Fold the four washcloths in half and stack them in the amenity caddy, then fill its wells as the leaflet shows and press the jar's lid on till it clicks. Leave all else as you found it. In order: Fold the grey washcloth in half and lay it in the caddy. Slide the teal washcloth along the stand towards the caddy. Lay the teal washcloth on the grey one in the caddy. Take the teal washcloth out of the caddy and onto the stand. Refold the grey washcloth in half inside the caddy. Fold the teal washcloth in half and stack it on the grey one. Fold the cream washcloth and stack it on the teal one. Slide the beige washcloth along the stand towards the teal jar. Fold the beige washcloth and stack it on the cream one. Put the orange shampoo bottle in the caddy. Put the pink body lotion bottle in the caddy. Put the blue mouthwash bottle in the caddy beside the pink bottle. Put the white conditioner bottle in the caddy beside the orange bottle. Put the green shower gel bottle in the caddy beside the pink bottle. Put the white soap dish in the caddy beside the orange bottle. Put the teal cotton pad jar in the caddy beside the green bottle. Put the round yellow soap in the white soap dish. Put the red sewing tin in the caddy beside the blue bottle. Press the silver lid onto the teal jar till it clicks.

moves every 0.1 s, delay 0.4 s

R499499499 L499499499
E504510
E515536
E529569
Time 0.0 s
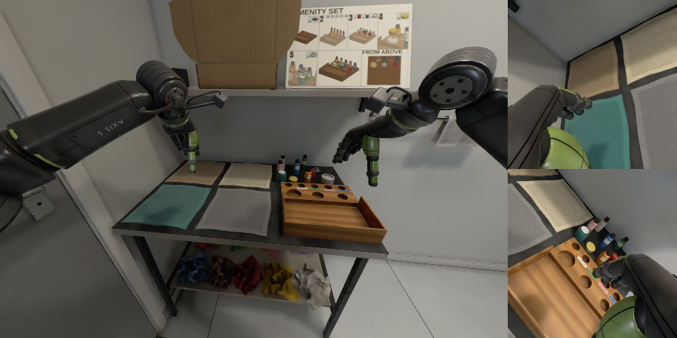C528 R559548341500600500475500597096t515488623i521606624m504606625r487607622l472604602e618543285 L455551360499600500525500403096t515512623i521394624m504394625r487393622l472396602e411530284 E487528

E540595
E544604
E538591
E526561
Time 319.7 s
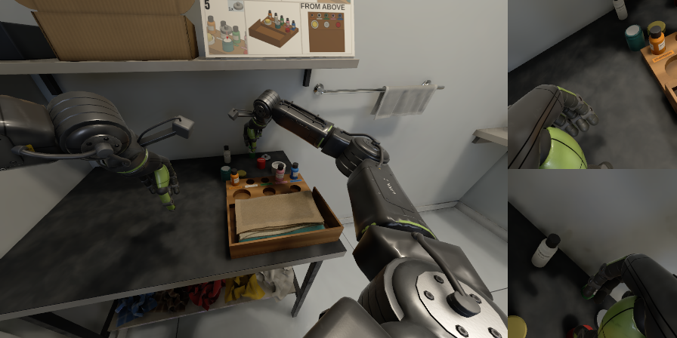C535 R490580405498600503465497594035t515522624i524572625m506572625r490540566l479539559e560553339 L451570321514599490533486407046t515484624i521423625m504422625r487422622l472420609e404506242 E467535

R471501515502500500500
R475501513502500501500
R481500510
R487500507
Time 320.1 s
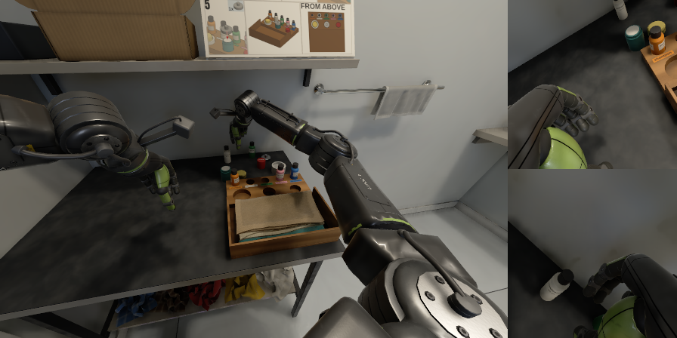C535 R475581413497600505465495594035t515522624i524572625m506572625r490540566l479539559e543553341 L451570321514599490533486407046t515484624i521423625m504422625r487422622l472420609e404506242 E467535

hold
R498499500
hold
R500498498501500500500
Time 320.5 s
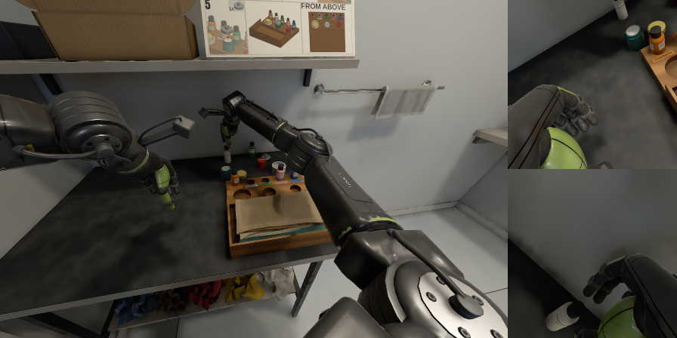C535 R467581418496600506465493593035t515522624i524572625m506572625r490540566l479539559e530551340 L451570320514599490533486407046t515484624i521423625m504422625r487422622l472420609e404506242 E467535

R500498498
hold
hold
hold
hold
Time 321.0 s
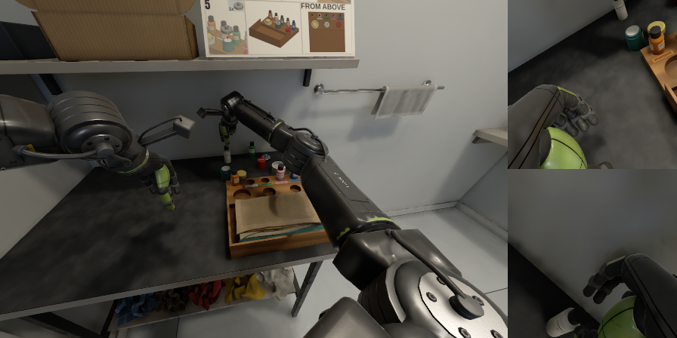C535 R466581418496600507465492593035t515522624i524572625m506572625r490540566l479539559e530551340 L451570321514599490533486407046t515484624i521423625m504422625r487422622l472420609e404506242 E467535

R499499497
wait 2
R500498499
hold
R500499499
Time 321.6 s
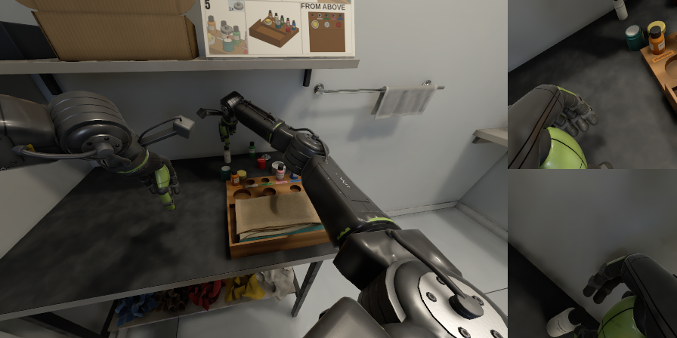C535 R466582418496600507465492593035t515522624i524572625m506572625r490540566l479539559e530552340 L451570321514599490533486407046t515484624i521423625m504422625r487422622l472420609e404506242 E467535

R500501500
R500505501
R499507500
R500508500e499502500
R500509499e500501501
R500507499
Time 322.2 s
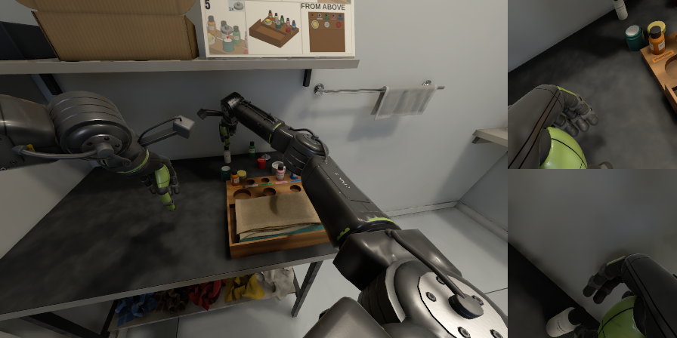C535 R466583418496600507465492593035t515522624i524572625m506572625r490540566l479539559e530552340 L451570321514599490533486407046t515484624i521423625m504422625r487422622l472420609e404506242 E467535

R500505498
R500503499500500499500
R500500499
R499498498
